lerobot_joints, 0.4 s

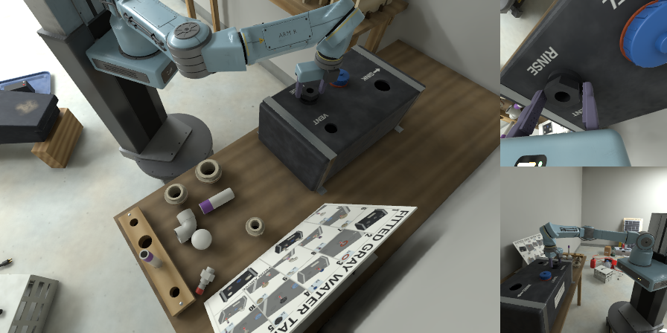R joints 35 87 97 70 132 -120 -49, 697 -46 197, 0 0 -100, 81 58 0, 58. Torso joints 527. Camera 732 -648 729, -20 47 -86, 93 37 -1
{"j1.pos": 35.0, "j2.pos": 86.5, "j3.pos": 96.6, "j4.pos": 70.1, "j5.pos": 132.5, "j6.pos": -120.4, "j7.pos": -48.9, "grip.pos": 81, "t1.pos": 526.7}

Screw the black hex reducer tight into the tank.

{"j1.pos": 35.6, "j2.pos": 92.0, "j3.pos": 104.8, "j4.pos": 75.6, "j5.pos": 132.1, "j6.pos": -131.0, "j7.pos": -82.4, "grip.pos": 81, "t1.pos": 528.4}
